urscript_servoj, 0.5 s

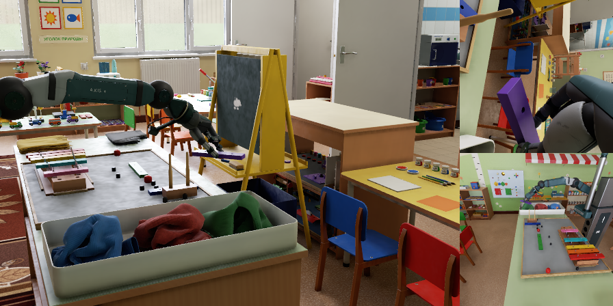R joints -85 56 43 30 -52, 144 816 184, 50 35 -79, -56 83 1, 14, tips 14 27 124, 15 66 125, 7 45 63. Torso joints 471. Base. Camera 1309 71 534, -80 54 -25, 56 83 0
servoj([-1.4897, 0.9769, 0.7446, 0.5250, -0.9075])
rq_move(218)
set_thumb([0.014, 0.027, 0.124])
set_index([0.015, 0.066, 0.125])
set_middle([0.007, 0.045, 0.063])
set_torso([0.471])
set_base([0.000, 0.000, 0.0000])

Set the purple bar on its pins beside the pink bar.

servoj([-1.4924, 0.9738, 0.7493, 0.5230, -0.9062])
rq_move(255)
set_thumb([0.016, 0.046, 0.119])
set_index([0.018, 0.046, 0.119])
set_base([0.000, 0.000, 0.2818])
